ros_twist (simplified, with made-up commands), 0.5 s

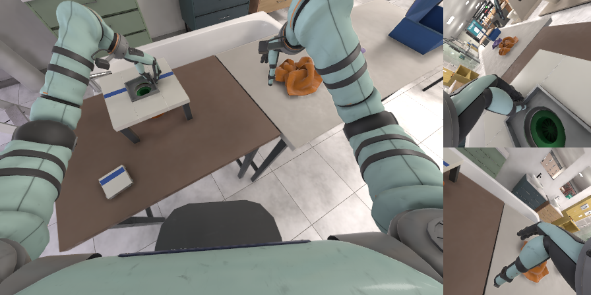R 541 -169 1009, 0 0 -100, 100 0 0, 81, tips 13 -10 103, 18 89 104, 3 90 105. L 612 207 931, -2 2 -100, -35 93 3, 0, tips 14 -34 105, 18 -44 106, 4 -44 104. Base. Camera 151 -5 1308, 43 -4 -90, -6 -100 1

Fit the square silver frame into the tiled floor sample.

right_twist: {linear: {x: 0.000, y: 0.001, z: 0.000}, angular: {x: 0.00, y: 0.00, z: 0.00}}
right_gripper: {position: 0.081}
right_thumb: {thumb_x: 0.000, thumb_y: 0.000, thumb_z: 0.000}
right_index: {index_x: 0.000, index_y: 0.000, index_z: 0.000}
right_middle: {middle_x: 0.000, middle_y: 0.000, middle_z: 0.000}
left_twist: {linear: {x: 0.003, y: -0.005, z: -0.011}, angular: {x: -0.67, y: -0.26, z: 0.00}}
left_gripper: {position: 0.000}
left_thumb: {thumb_x: -0.007, thumb_y: 0.053, thumb_z: 0.026}
left_index: {index_x: 0.003, index_y: -0.039, index_z: 0.017}
left_middle: {middle_x: 0.000, middle_y: -0.013, middle_z: 0.004}
cmd_vel: {linear: {x: 0.000, y: 0.000}, angular: {z: 0.002}}
